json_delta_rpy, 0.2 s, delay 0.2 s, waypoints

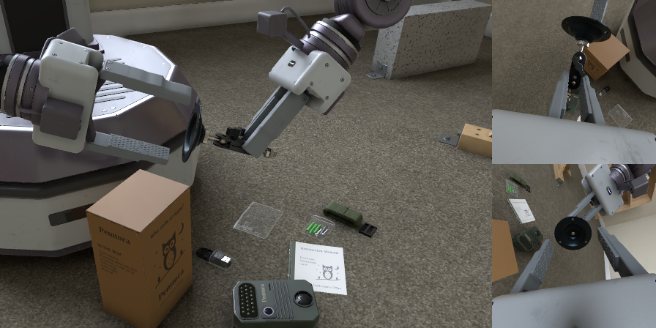R 442 70 334, 36 88 -31, 27 22 94, 80. L 475 148 299, -1 -68 -73, -93 28 -25, 19. Camera 873 -87 580, -72 43 -54, 49 87 5

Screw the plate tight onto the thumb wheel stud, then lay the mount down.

{"right": {"position": {"x": -19.5, "y": -34.8, "z": 10.0}, "rotation": {"roll": 0.2, "pitch": -0.1, "yaw": 0.0}, "grip": 0.84}, "left": {"position": {"x": -34.0, "y": 41.9, "z": -30.0}, "rotation": {"roll": -0.8, "pitch": 2.1, "yaw": 14.5}, "grip": 0.08}}
